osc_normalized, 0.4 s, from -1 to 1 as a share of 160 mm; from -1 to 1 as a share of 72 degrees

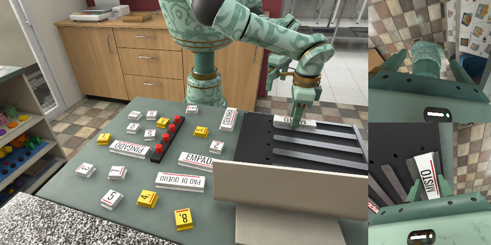R 509 -162 896, 0 0 -100, -44 90 0, 42. L 345 44 894, 0 0 -100, 0 -100 0, 110. Base. Camera 683 -794 1312, -60 55 -58, 71 70 -6

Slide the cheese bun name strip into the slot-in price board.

[0.000, 0.000, 0.000, 0.000, 0.000, 0.000, 0.10, 0.000, 0.000, 0.000, 0.000, 0.000, 0.000, -1.00, 0.000, 0.000, 0.000]
